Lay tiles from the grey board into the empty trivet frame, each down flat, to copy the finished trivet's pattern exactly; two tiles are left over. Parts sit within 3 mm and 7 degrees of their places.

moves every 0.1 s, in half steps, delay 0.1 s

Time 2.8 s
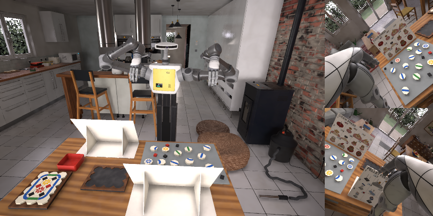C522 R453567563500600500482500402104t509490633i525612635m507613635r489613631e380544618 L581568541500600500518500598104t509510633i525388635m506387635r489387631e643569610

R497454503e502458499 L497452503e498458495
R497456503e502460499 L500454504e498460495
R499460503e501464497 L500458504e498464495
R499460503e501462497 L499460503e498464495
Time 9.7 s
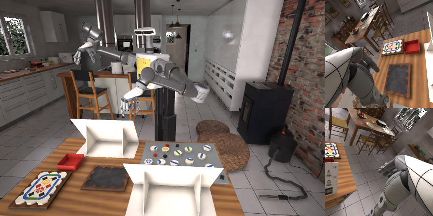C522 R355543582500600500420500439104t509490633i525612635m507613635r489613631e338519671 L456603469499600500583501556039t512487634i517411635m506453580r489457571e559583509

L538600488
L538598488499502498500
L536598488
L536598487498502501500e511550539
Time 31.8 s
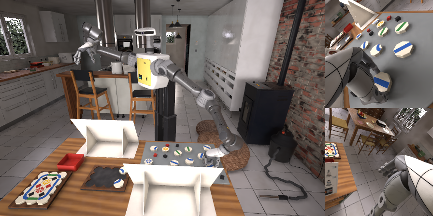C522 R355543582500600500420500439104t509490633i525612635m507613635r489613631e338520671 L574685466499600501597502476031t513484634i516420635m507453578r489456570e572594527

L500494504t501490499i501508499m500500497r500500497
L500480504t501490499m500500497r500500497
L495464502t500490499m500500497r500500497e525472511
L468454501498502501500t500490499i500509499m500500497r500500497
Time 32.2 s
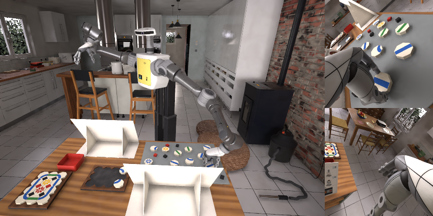C522 R355543582500600500420500439104t509490633i525612635m507613635r489613631e338520671 L573681466499600501597501476031t513483634i517420635m507453574r489456566e576591529

L436454499499506503500t500490499m500500497r500499497
L412468499501510502500
L400482496501512502500t500491499m500500497r500499497
L393490494501512502500t500491499
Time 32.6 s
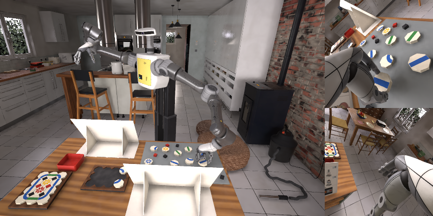C522 R355543582500600500420500439104t509490633i525612635m507613635r489613631e338520671 L556675466499600501595502470031t513483634i516420636m507453571r489455563e579587531

L393494494501510502500t500491499m500499498r500499498e481506476
L393496494500510504500t500491499m500499498
L394496496500512504500t500491499m500499499r500499499
L394498496499512503500t500491499m500499499
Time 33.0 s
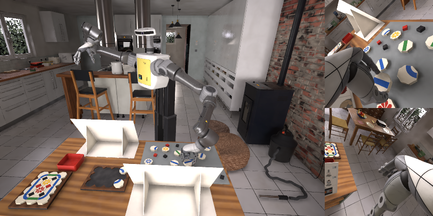C522 R355543582500600500420500439104t509490633i525612635m507613635r489613631e338520671 L533674464497600502592503462031t513483634i516420636m507452568r489454561e575589527

L394496496499512503500t500491499
L394496496501512502500t500491499
L394496496501510502500t500491499
L394496496499510503500t500491499e448520462
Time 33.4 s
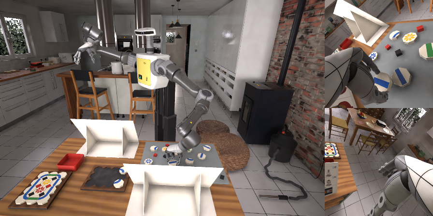C522 R355543582500600500420500439104t509490633i525612635m507613635r489613631e338519671 L509674463497600502589504454032t513483634i516420636m507451567r489454560e566594520

L394496496499512503500t500491499
L394496496501512502500t500491499i502509499
L395496496501510502500t500491499
L394496496499510503500t499491499
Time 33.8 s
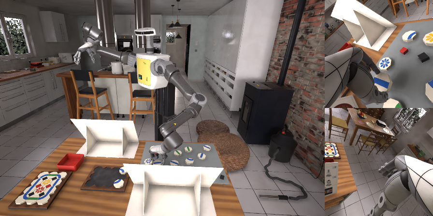C522 R355543582500600500420500439104t509490633i525612635m507613635r489613631e338519671 L486675462496600504584505447032t513483634i517420636m507451567r489454560e553598513

L394496496499512503500t499491499
L394496496501512502500t499491499
L394496496501512502500t499490499
L394496496499510503500t499490499
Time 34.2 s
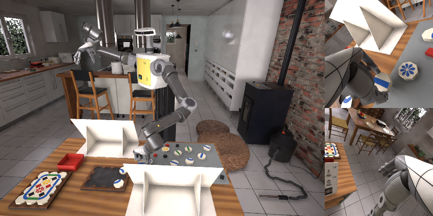C522 R355543582500600500420500439104t509490633i525612635m507613635r489613631e338519671 L463675460495600505579506439032t513483634i517420636m507451567r489454560e535603506

L394496496499510503500t499491499
L397498495498510501500t499491499
L400500496500512500500t499491499i500509498
L412504499500510500500t499491499
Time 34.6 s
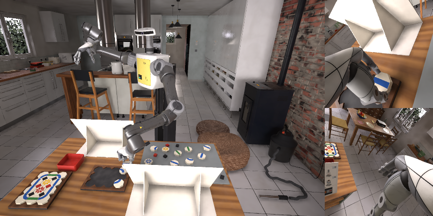C522 R355543582500600500420500439104t509490633i525612635m507613635r489613631e338519671 L441675459495600506574508433032t513483634i517420636m507451567r489454560e513605502

L430508500498508501500t500491499
L454512500t500491499
L472514501498502501500t500491499
L488510503t500491499
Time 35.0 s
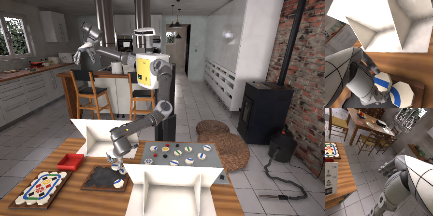C522 R355543582500600500420500439104t509490633i525612635m507613635r489613631e338519671 L429678459495600506571508430032t513483634i516420635m507451567r489454560e498605501

Lt499491499
Lt499491499
Lt499491499
Lt499491499
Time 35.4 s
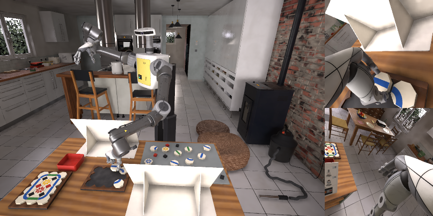C522 R355543582500600500420500439104t509490633i525612635m507613635r489613631e338519671 L429679458495600506571507430032t513483634i516420635m507451567r489454560e498605501

L499498503t499491499
L498500501501502502500t499491499
L501504502t499491499
L502506504t499491499
L502508504t499491499
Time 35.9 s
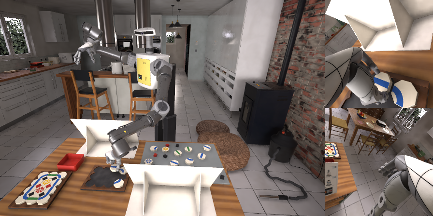C522 R355543582500600500420500439104t509490633i525612635m507613635r489613631e338519671 L429680458494600506570509429032t513483634i516420635m507451567r489454560e496605501

L502510504t499491499
L502510504t499491499
L500508504t499491499
Lt499491499
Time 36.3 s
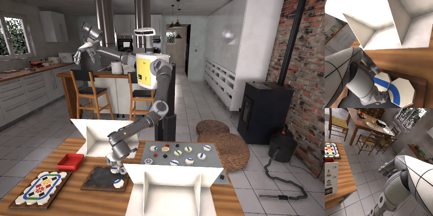C522 R355543582500600500420500439104t509490633i525612635m507613635r489613631e338519671 L429683458494600506570509429032t513483634i516420635m507451567r489454560e493606502

Lt499491499
Lt499491499
Lt499491499
L502498504t499493499i501506499
Lt500498500i501502500
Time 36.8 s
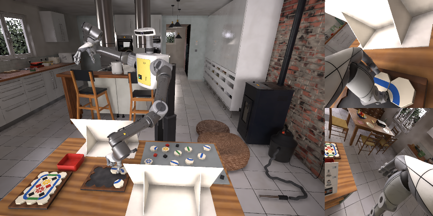C522 R355543582500600500420500439104t509490633i525612635m507613635r489613631e338519671 L429684458494600506570508429032t513483634i516420635m507451567r489454560e493606502

Lt500501500i499500500
Li499500500
Lt500501500i500499500
Lt500501500
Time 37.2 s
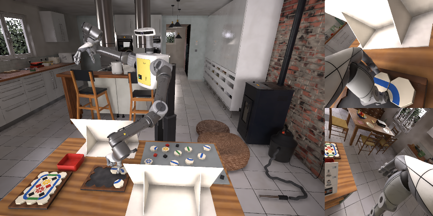C522 R355543582500600500420500439104t509490633i525612635m507613635r489613631e338519671 L429684458494600506570508429034t513485634i516418636m507451567r489454560e493606502

Lt500503500i501497500
Li500497500
Lt500501500i500496500m500501503r500501503
Lt500499500m500501506r500501506
Lm500500506r500501506
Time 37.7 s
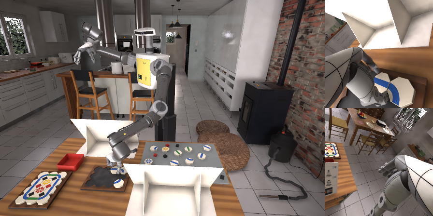C522 R355543582500600500420500439104t509490633i525612635m507613635r489613631e338519671 L429684458494600506570508429038t512487634i516414636m507452571r489455563e493606502

L501494502t500499500m500500507r500501506
L503488501t500499500m500500506r500501505
L503476503m500501505r500501504
L505464507
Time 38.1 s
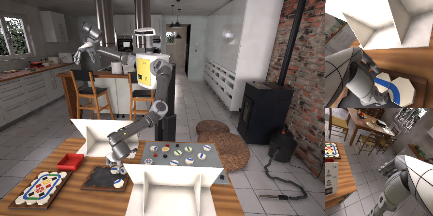C522 R355543582500600500420500439104t509490633i525612635m507613635r489613631e338519671 L429682458494600506570508429037t513486634i516413636m507452579r489456570e495605501

L525462513500496500500
L552468523500492500500m500500501e589502503
L578478534500486500500
L599486542500484500500
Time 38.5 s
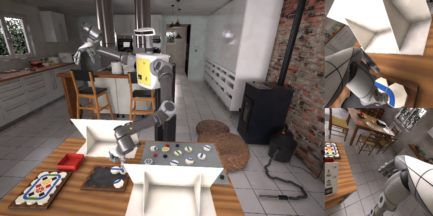C522 R355543582500600500420500439104t509490633i525612635m507613635r489613631e338519671 L438675462495600505574507434036t513486634i516413636m507453580r489456571e515606502

L608494547500482500500
L608496547500482500500
L608498547502482499500
L605500546502482499500
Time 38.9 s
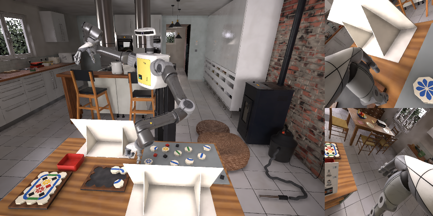C522 R355543582500600500420500439104t509490633i525612635m507613635r489613631e338519671 L461674471495600503582506444036t513486634i516413636m507453580r489456571e543605511

L607500545500482500500
L610500546500482500500
L610500546502482499500
L607500545501482497500
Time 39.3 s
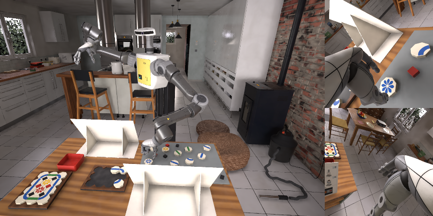C522 R355543582500600500420500439104t509490633i525612635m507613635r489613631e338519671 L484674480494600502589506455036t513486634i516413636m507453580r489456571e566599524

L607500545499482498500
L607500545500482500500e573462566
L608500547502484499500
L608500547501484497500
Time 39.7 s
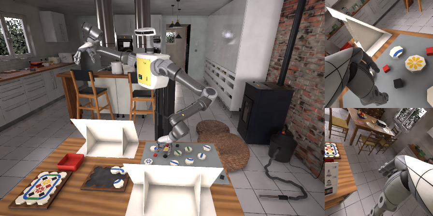C522 R355543582500600500420500439104t509490633i525612635m507613635r489613631e338519671 L507674489495600501594505467036t513486634i516413636m507453580r489456571e582590539

L607500545499482498500
L607500545499482498500
L607500545501482497500
L605500546501482497500
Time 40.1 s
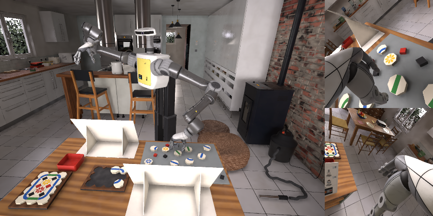C522 R355543582500600500420500439104t509490633i525612635m507613635r489613631e338519671 L530674498496600501598504480036t513486634i516413636m507453580r489456571e593584556

L605500546499482498500
L605500546499482498500e525474572
L605500546501482497500e519480568
L606500543501484497500e506512583
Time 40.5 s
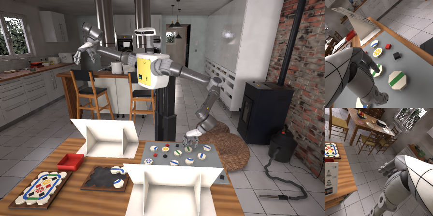C522 R355543582500600500420500439104t509490633i525612635m507613635r489613631e338520671 L553674507497600500600503494036t513486634i516413636m507453580r489456571e599579573

L604500544499484498500e493540593
L600504544501484497500e481554587
L587510540501484497500e475556568
L573514532501488497500e473554547
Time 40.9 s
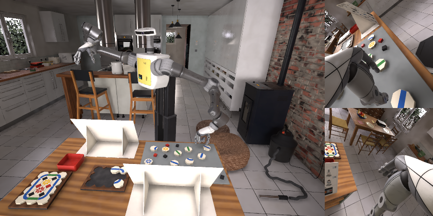C522 R355543582500600500420500439104t509490633i525612635m507613635r489613631e338520671 L574675515497600499600503506036t513486634i516413636m507453580r489456571e596589591

L551520521502492499500e474548526
L527522512502494499500e482534510
L511514506
L503504503
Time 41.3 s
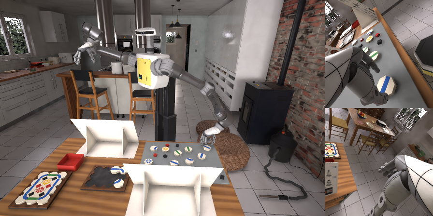C522 R355543582500600500420500439104t509490633i525612635m507613635r489613631e338520671 L581679518498600500599502511036t513486634i516413636m507453580r489456571e592596595

hold
hold
L502512504
L502524504
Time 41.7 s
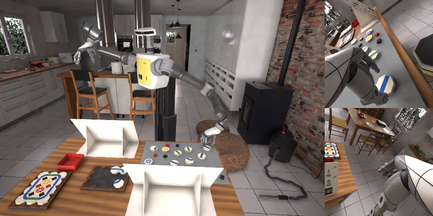C522 R355543582500600500420500439104t509490633i525612635m507613635r489613631e338520671 L582680518498600500599502511036t513486634i516413636m507453580r489456571e592597595

L501524502
L501518502
hold
hold
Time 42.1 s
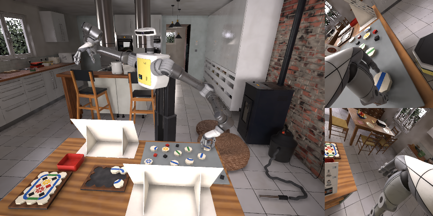C522 R355543582500600500420500439104t509490633i525612635m507613635r489613631e338520671 L582685518498600500599502511036t513486634i516413636m507453580r489456571e591599594

L499498503
hold
hold
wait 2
L501498502
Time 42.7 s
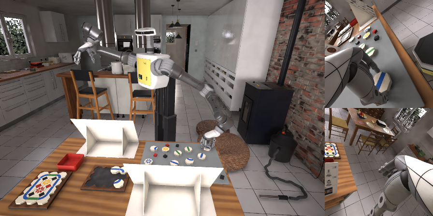C522 R355543582500600500420500439104t509490633i525612635m507613635r489613631e338520671 L582684518498600500599502511036t513486634i516413636m507453580r489456571e591599594

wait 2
Lt500498500i500503500
Lt501495500i500507500
Lt501492500i500506500
Lt502491500i500505500
Lt499499499i500504499m500500499
